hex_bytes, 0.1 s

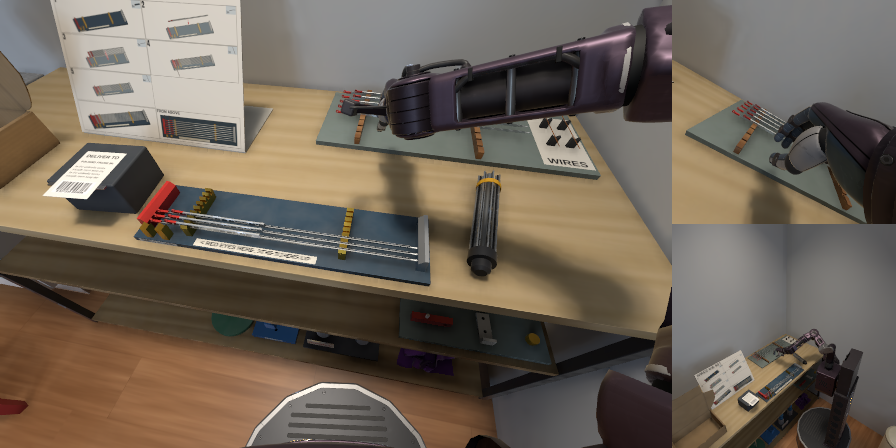R 87 291 476, -12 90 43, 24 -39 89, 15, tips 13 26 104, 20 53 106, 5 53 106, -8 34 55, -18 33 50. Base. Head 2 52. Camera 1147, 0 79 62, 100 0 0

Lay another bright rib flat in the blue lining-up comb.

7578DF84E8AB79F800D19800800800800800800800800800800800800800800800800800800800800
